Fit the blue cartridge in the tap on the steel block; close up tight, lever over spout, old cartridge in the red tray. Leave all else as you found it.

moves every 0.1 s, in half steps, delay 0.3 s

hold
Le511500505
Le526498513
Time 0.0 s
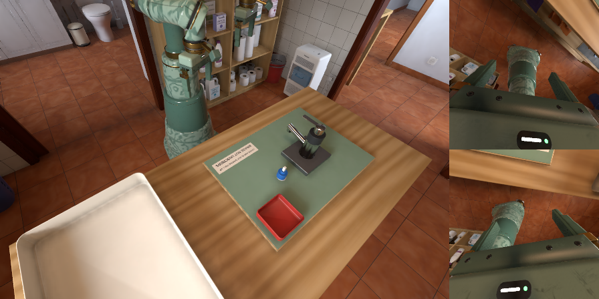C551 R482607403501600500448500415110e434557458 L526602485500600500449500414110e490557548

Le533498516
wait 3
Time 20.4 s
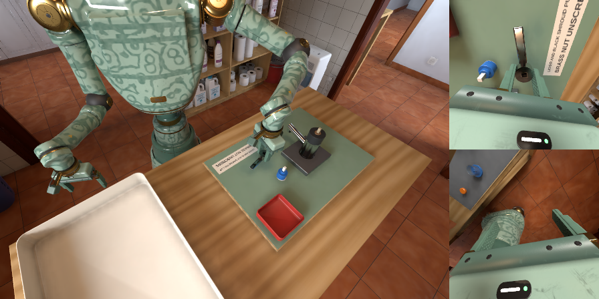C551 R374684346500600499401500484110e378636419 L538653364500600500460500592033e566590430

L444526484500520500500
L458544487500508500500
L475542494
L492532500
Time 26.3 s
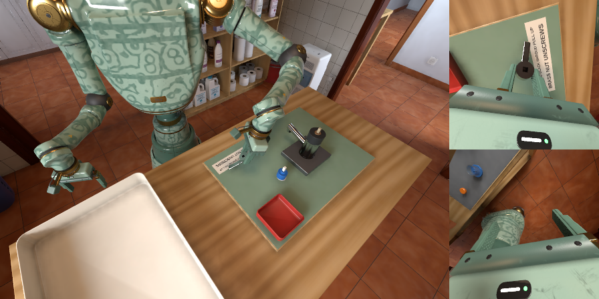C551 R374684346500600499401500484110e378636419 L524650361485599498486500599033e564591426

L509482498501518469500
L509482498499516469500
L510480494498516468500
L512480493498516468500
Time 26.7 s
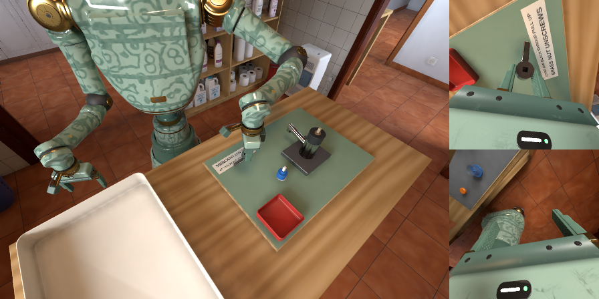C551 R374684346500600499401500484110e378636419 L526646361505600500498500600033e563590421

L513482489498516468500
L514484487497516470500
L514488485495518470500
L516490483493518469500
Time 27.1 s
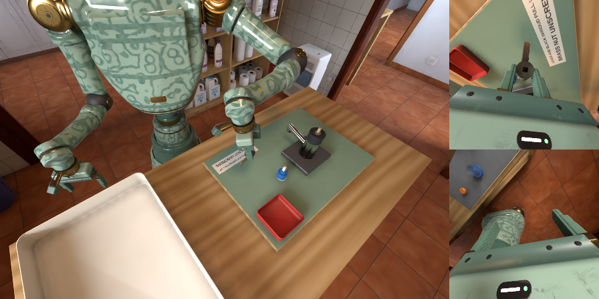C551 R374684346500600499401500484110e378636419 L529642359532595496512500599033e560589414

L516492483491516469500
L516496483491516471500e489516495
L516498483491518471500e490520500
L515502483489518470500
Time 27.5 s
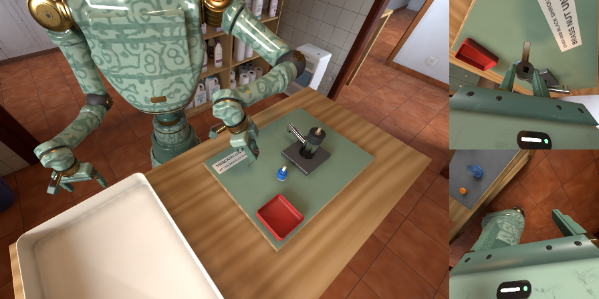C551 R374684346500600499401500484110e378636419 L532640356549586488523500597033e558589411

L512504484489516470500
L510506486488516472500
L507508489486516472500
L506508493484518471500
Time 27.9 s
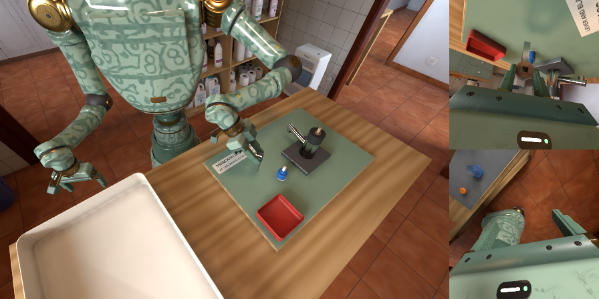C551 R374684346500600499401500484110e378637419 L535640352565572475536500593033e556593410

L504508493484518473500
L503514495487514478500
L500524498
L500526500499502498500
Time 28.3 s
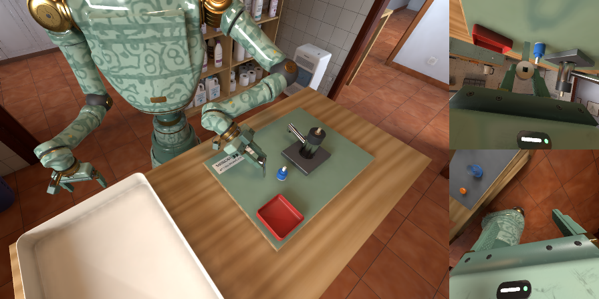C551 R374684346500600499401500484110e378637419 L537642349575550457549500587033e554596411

L500516500
hold
hold
hold
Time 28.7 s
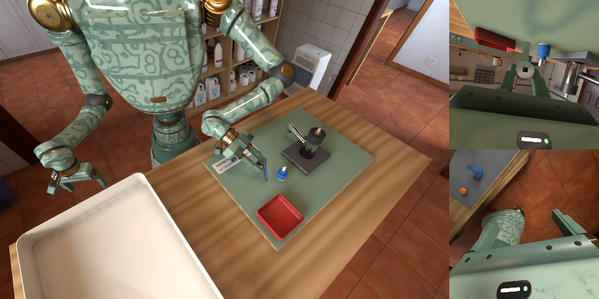C551 R374684346500600499401500484110e378637419 L538646349577542452553500585033e553598411

hold
L500506502
L498514501
L495514503506500510500
L490508506514500520500
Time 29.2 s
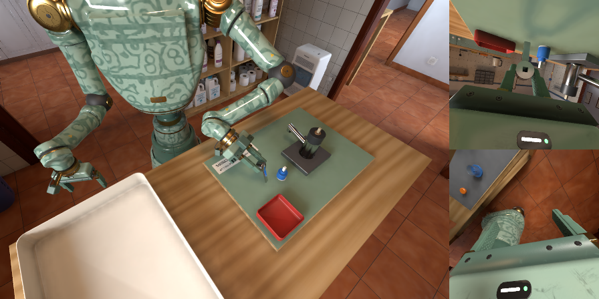C551 R374684346500600499401500484110e378637419 L538647349577543452553500585033e553598411

L487510509516500527500
L489510510518500527500
L491512510518500527500
L491512510518500527500
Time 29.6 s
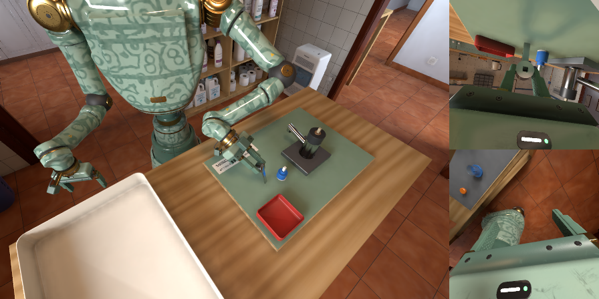C551 R374684346500600499401500484110e378637419 L536649349572552455553500585033e554596411

L491514510520500528500
L494514509520498528500
L496516509518498527500
L496516507518500527500
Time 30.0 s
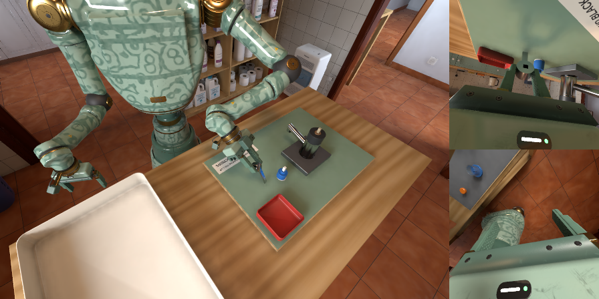C551 R374684346500600499401500484110e378637419 L534651351560570461554501584033e558592412

L496516507518500525500
L497514505518498525500
L495512505518498527500
L494510507516500527500
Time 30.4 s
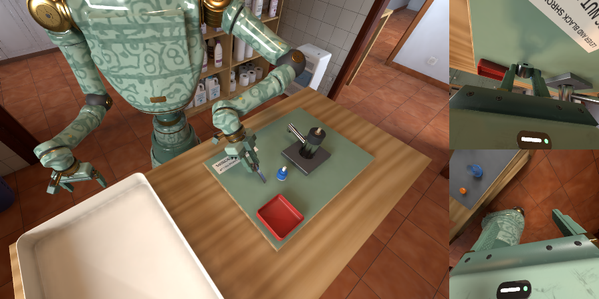C551 R374684347500600499401500484110e378637419 L532653352547583469554501584033e560589413

L494510507517500525500
L492512506517500525500e504488501
L495512505517500525500
L495512505516500527500
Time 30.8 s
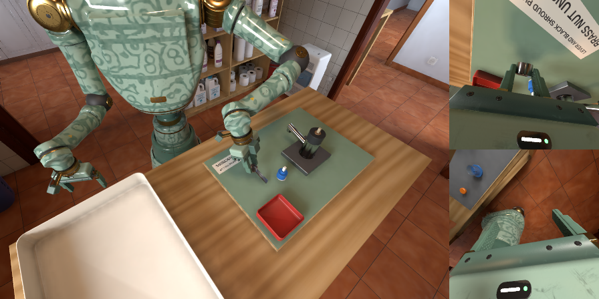C551 R374684346500600499401500484110e378637419 L530655353530593481554500584033e562587415

L495512505516500527500
L495510503515500522500
L496506501509498515500
L498502501
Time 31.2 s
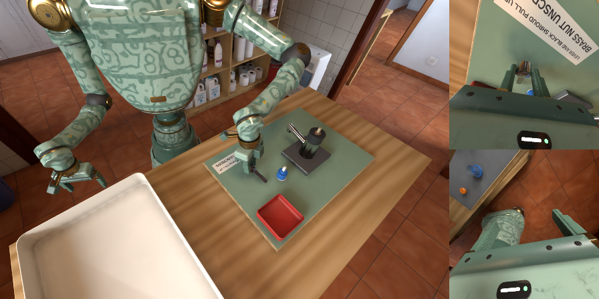C551 R374684346500600499401500484110e378636419 L529658355509599494554500584033e562585416

L500500502500500500500
hold
hold
L500502500
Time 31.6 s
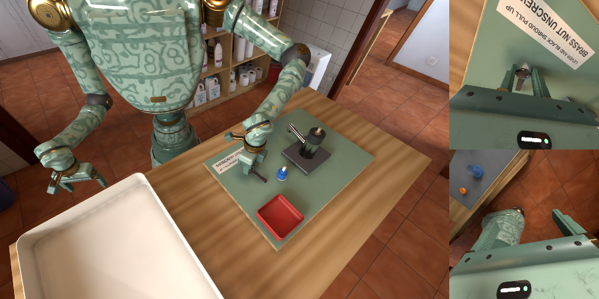C551 R374684346500600499401500484110e378636419 L528659355500600500553500585033e562585415

L500508500
L500512502
L500512502
L500500500
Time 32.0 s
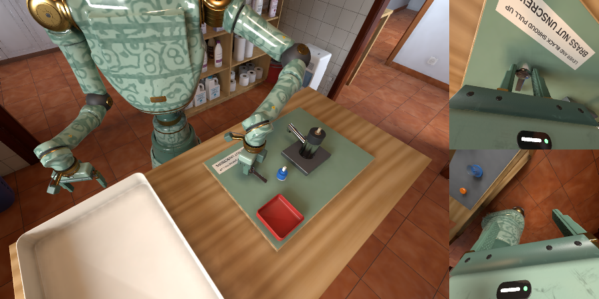C551 R374684346500600499401500484110e378636419 L528660355500600500553500585033e562586415

L502498500
hold
hold
hold
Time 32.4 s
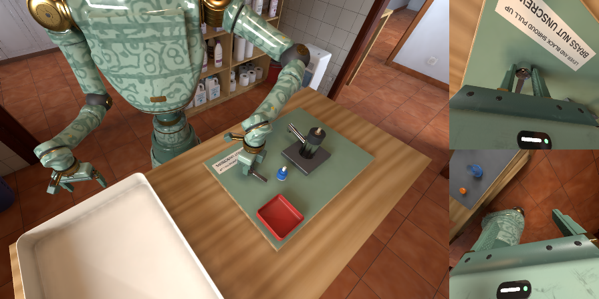C551 R374684346500600500401500484110e378636419 L528660355500600500553500585033e562586415

hold
L500500500500500500510
L500498500500500500514
hold
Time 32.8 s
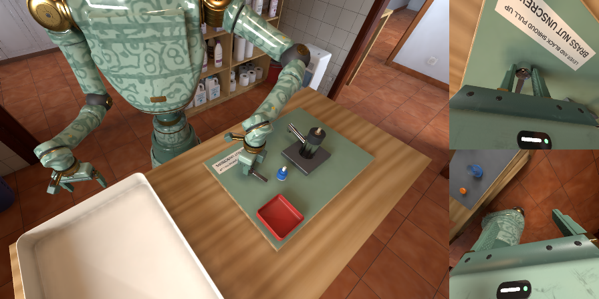C551 R374684346500600499401500484110e378636419 L528660355500600500553500585033e562586415

L500490500
L500466500
L500444502
L500436502500492500500
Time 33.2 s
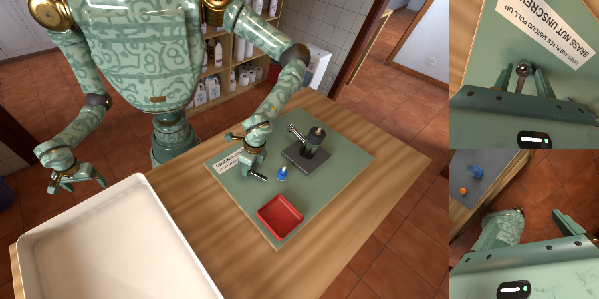C551 R374684346500600499401500484110e378636419 L528660355500600500553500585047e562586415

L500438500500482500500
L502448500502472500500
L500460500502466500500
L500464500500464500500
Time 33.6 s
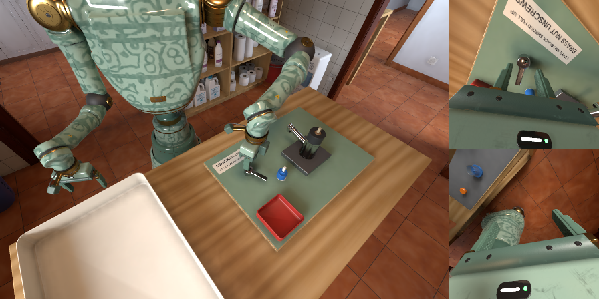C551 R374684346500600499401500484110e378636419 L528648355500600500549500587047e564581416

L502464500500464500529
L504464501500466500500
L505466503500466500500
L509466504500466500500
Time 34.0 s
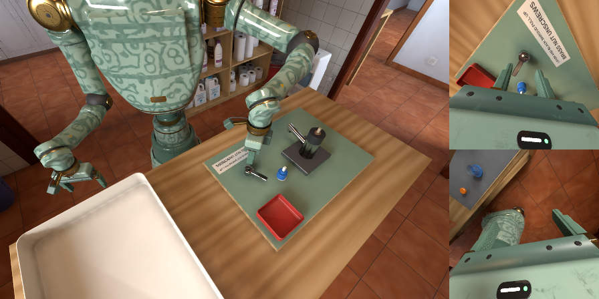C551 R374684346500600499401500484110e378636419 L528638355500600500522500598049e566575416

L511466505502464500500
L513468505502464500500
L515470506500466500500
L519472507500466500500
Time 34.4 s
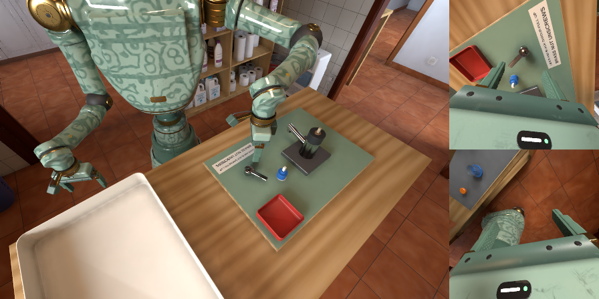C551 R374684346500600499401500484110e378636419 L530630356500600500495500600076e567571417

L525474508500464500500
L527478509500464500500
L528480511500466498500
L528484511500466498500
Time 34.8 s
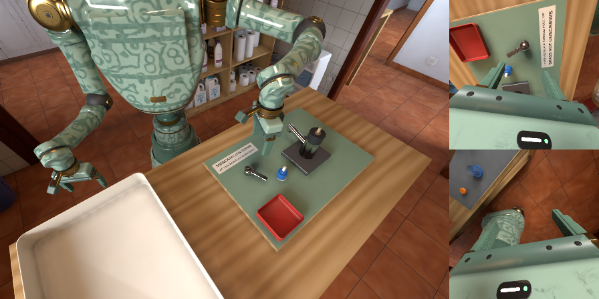C551 R374684346500600499401500484110e378636419 L534624357499600500468500595076e569567420

L530486512500464500500
L533490510500464500500
L534492511500466500500
L532494512500466500500
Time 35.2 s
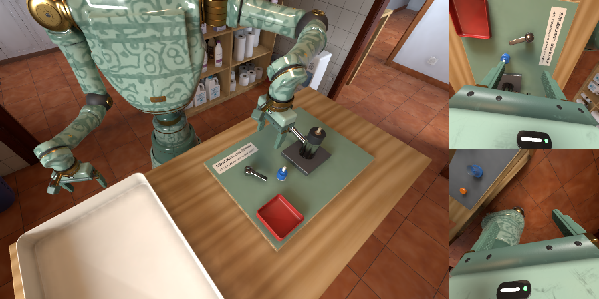C551 R374684346500600499401500484110e378636419 L541620359500600500443500582076e571565425

L532496512500464500500
L534498513500464500500
L534500513500466500500
L534500513500466500500
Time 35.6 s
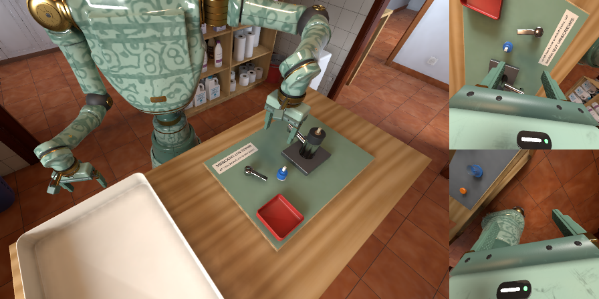C551 R374684346500600499401500484110e378636419 L547619361500600499425500567076e572563429

L532500512500466500500
L532500512500464500500
L532500512502464500500
L534500513502464499500
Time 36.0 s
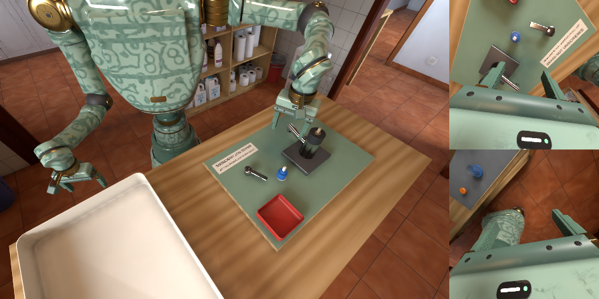C551 R374684346500600499401500484110e378636419 L556619364500600499409500541076e573562435

L534498511500466498500
L532498512498466500500
L532498512500464500500
L534500513500464500500
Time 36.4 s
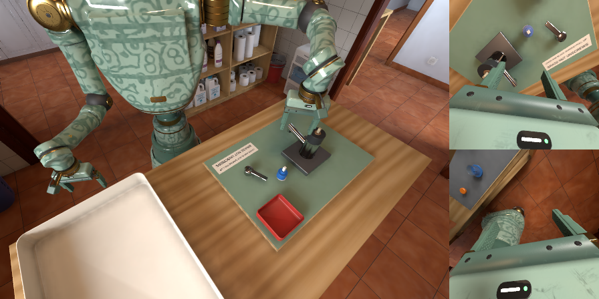C551 R374684346500600499401500484110e378636419 L562619366500600500402500518076e574562437

L534500511500466500500
L534500513500466500500
L532498512500464498500
L532498512500464498500
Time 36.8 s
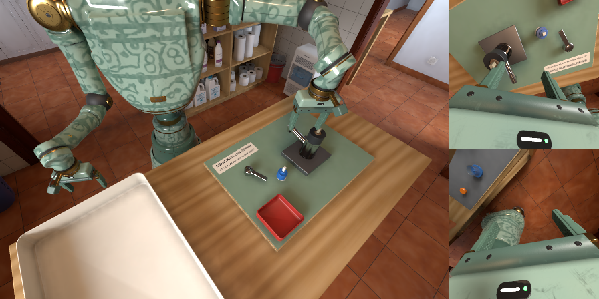C551 R374684346500600499401500484110e378636419 L570619369500600500400500490076e574561441

L533500510500466500500
L534500513500466500500
L534502513500466500500
L534512513500470500500
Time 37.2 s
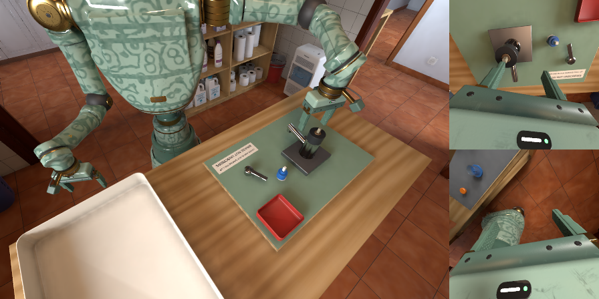C551 R374684346500600499401500484110e378636419 L578619372500600500408500461076e574561444

L534522513500476498500
L525534508500486498500
L511538505
L503524503498500500500
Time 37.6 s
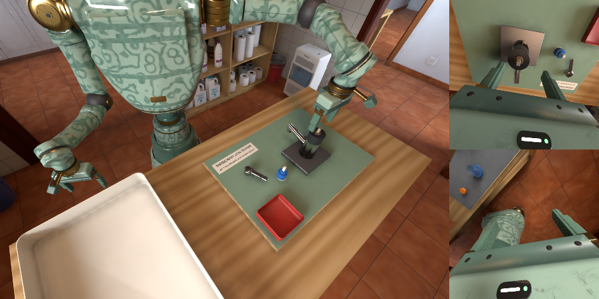C551 R374684346500600499401500484110e378636419 L585621374500600500418500442076e574561445

hold
hold
L500498500
L500504500
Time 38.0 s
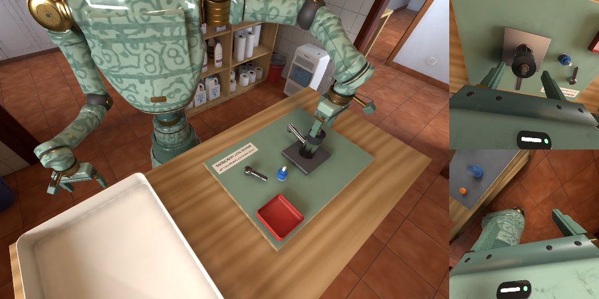C551 R374684346500600499401500484110e378636419 L588628375500600500421500439076e574562445

L500524500
L500542502
L498546501
L498540500
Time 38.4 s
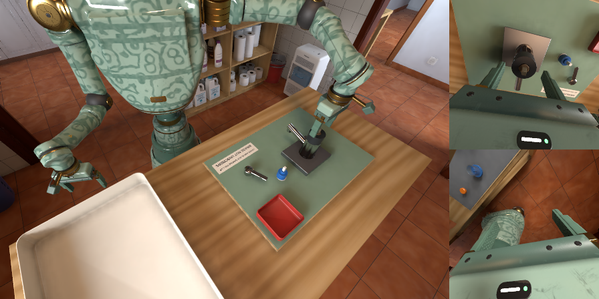C551 R374684346500600499401500484110e378636419 L588630375500600500421500439076e574562445

L498522500500500500500
hold
hold
L500498502500500500460
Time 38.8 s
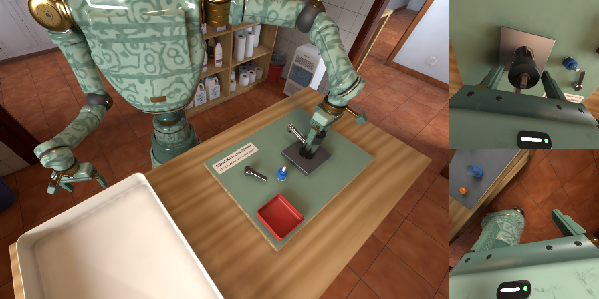C551 R374684346500600499401500484110e378636419 L588638375500600500421500439076e574564443

L500498500500500500460
L500498500500500500460
L500498500500500500490
L500498500500500500490
L500498500500500500490
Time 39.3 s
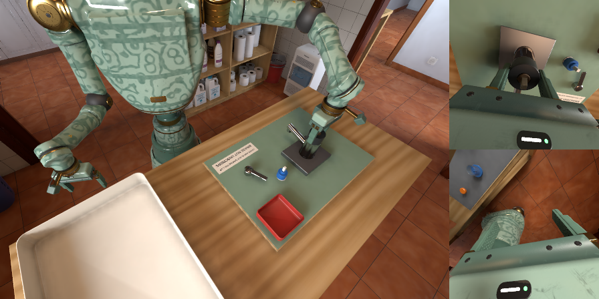C551 R374684346500600499401500484110e378636419 L587638375500600500421500439055e574564443

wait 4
L500494500
L500486498
L500476498
L500472500
L500466500
L500456500
L500450500
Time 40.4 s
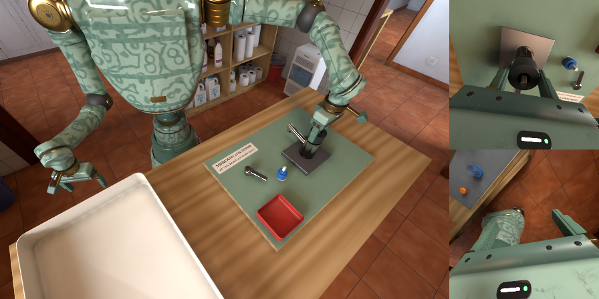C551 R374684346500600499401500484110e378636419 L588635375500600500421500439055e574563444

L501452504
L516460520
L532468539
L545480559
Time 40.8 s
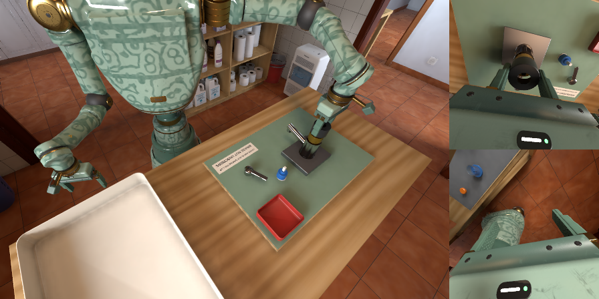C551 R374684346500600499401500484110e378636419 L588625375500600500421500439055e574561446

L554496571
L558510574
L556522572
L547544561
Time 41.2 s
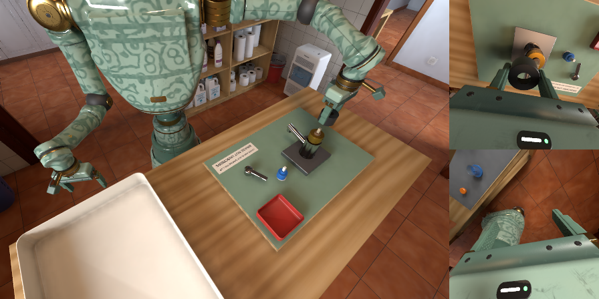C551 R374684346500600499401500484110e378636419 L596619385500600500421500439055e574559455

Re502500500 L537566548e498508516
L523584531
L513590516
L504594507
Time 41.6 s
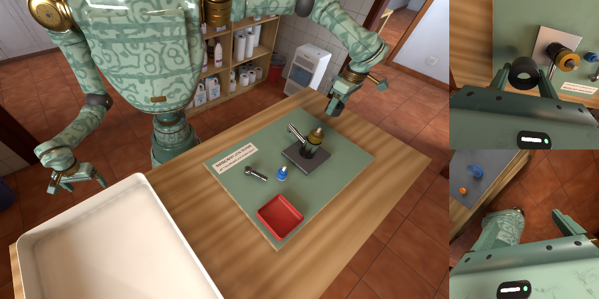C551 R374684346500600499401500484110e378636419 L606625398500600500421500439055e573557461

L500592502
L498584501
L498574501
L498554500
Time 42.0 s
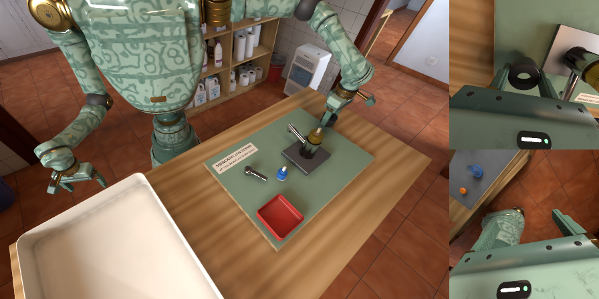C551 R374684346500600499401500484110e378636419 L610648403500600500420500439055e574562455

L498534500
L498514500
hold
L500502500
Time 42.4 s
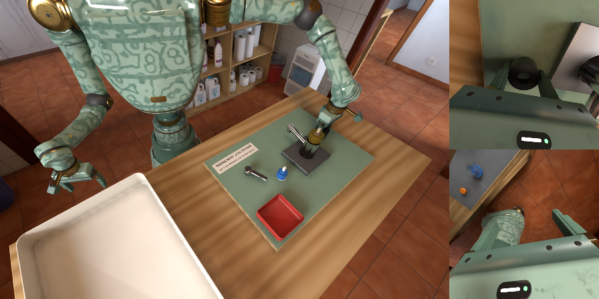C551 R374684346500600499401500484110e378636419 L610662403500600500420500439055e574566449

hold
L500500500
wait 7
L500500500500500500510
L500500500500500500507
L500500500500500500504
